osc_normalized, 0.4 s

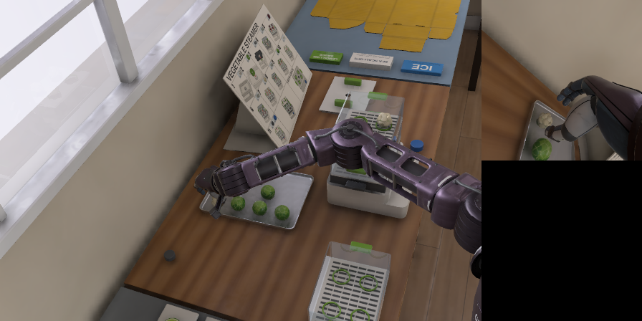R 562 -531 104, -7 -32 -95, 70 -69 18, 45, tips 13 11 104, 20 68 105, 5 68 105, -8 34 56, -18 32 50. Base. Camera 475 402 1057, 0 -74 -67, -99 11 -13

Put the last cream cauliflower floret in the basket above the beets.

[-0.006, -0.262, -0.195, -0.015, 0.046, -0.285, -0.12, 0.000, 0.000, 0.000, 0.000, 0.000, 0.000, 0.000, 0.000, 0.000, 0.000, 0.000, 0.000, 0.000, 0.000, 0.000, 0.000, 0.000, 0.000]
